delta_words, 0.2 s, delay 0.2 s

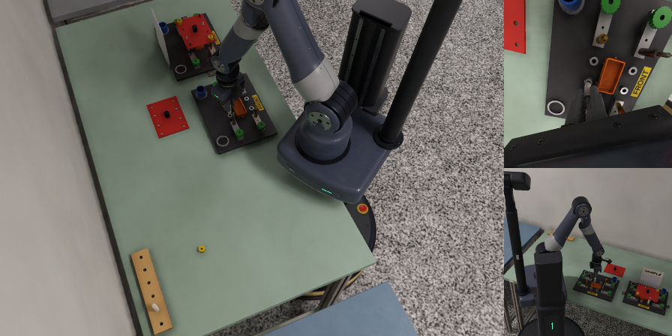R -80 1232 940, -1 100 1, 60 0 80, 11. Base. Camera 2134, 0 87 50, 100 1 0

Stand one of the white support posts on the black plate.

R right 1 down 10 close 4 B500500500
